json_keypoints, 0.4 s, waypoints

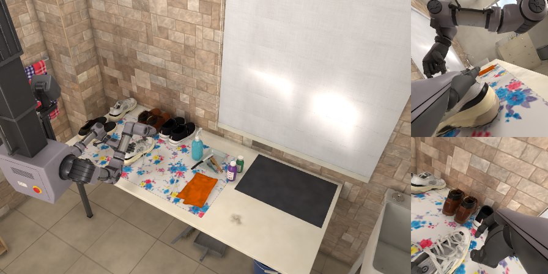R 672 -198 903, 12 20 -97, 99 -10 10, 13, tips 15 28 125, 22 68 126, 5 44 74, -11 40 66, -27 38 59. L 551 -61 789, -15 -48 -87, -3 88 -48, 29, tips 56 -104 74, 30 -143 97, 5 -153 102, -20 -145 97, -44 -121 86. Base. Camera -801 -1124 2333, 73 25 -64, 35 -94 2
{"right": {"points": [657.5, -222.5, 1019.9, 656.1, -196.5, 901.7, 688.4, -199.8, 905.1], "thumb": [14.8, 28.2, 124.7], "index": [22.3, 68.1, 126.0], "middle": [5.0, 43.5, 74.4], "ring": [-11.3, 40.0, 65.9], "little": [-27.1, 37.8, 59.3]}, "left": {"points": [568.5, -4.1, 892.7, 549.8, -39.7, 777.0, 551.2, -83.1, 800.6], "thumb": [55.8, -103.8, 74.0], "index": [30.3, -143.1, 97.2], "middle": [5.0, -153.4, 102.2], "ring": [-20.1, -145.0, 97.3], "little": [-44.1, -121.3, 85.9]}, "base": [0.0, 0.0, 0.000]}

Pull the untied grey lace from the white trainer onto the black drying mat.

{"right": {"points": [666.4, -206.1, 1026.7, 645.8, -175.4, 912.0, 666.1, -179.3, 909.2], "thumb": [15.8, 37.9, 122.7], "index": [21.9, 56.1, 124.0], "middle": [5.0, 43.5, 73.4], "ring": [-11.3, 40.0, 64.9], "little": [-27.3, 37.4, 59.0]}, "left": {"points": [564.3, -4.0, 879.1, 543.8, -40.7, 765.3, 545.7, -72.1, 780.5], "thumb": [50.8, -104.8, 74.0], "index": [28.3, -132.1, 108.2], "middle": [5.0, -153.2, 102.6], "ring": [-19.2, -141.2, 101.6], "little": [-43.1, -118.2, 89.9]}, "base": [0.0, -0.2, 0.000]}
